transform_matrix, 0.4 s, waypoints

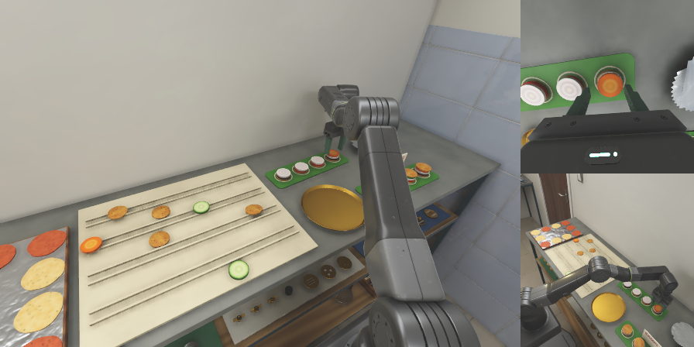R 680 -413 53, 0 0 -100, 0 -100 0, 63. Base. Camera 44 319 601, 69 -41 -60, -49 -87 3
matrix: 1.000 -0.004 -0.002 0.680 -0.004 -1.000 0.003 -0.413 -0.002 -0.003 -1.000 0.053; gripper: 0.063
base: 0.000 0.000 0.000

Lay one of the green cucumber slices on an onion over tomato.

matrix: 1.000 -0.003 0.000 0.614 -0.003 -1.000 0.001 -0.281 0.000 -0.001 -1.000 0.078
